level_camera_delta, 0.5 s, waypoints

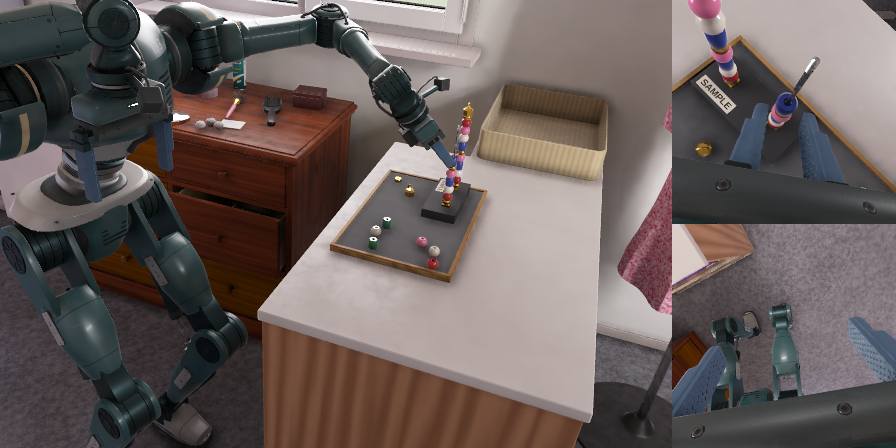R -259 384 734, 0 100 0, -57 0 -82, 110. L 259 534 1171, 63 77 12, 20 -1 -98, 29. Base. Camera 685, 3 52 85, 100 -5 0

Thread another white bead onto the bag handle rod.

R500500500 L350589399500500500504 B500500500
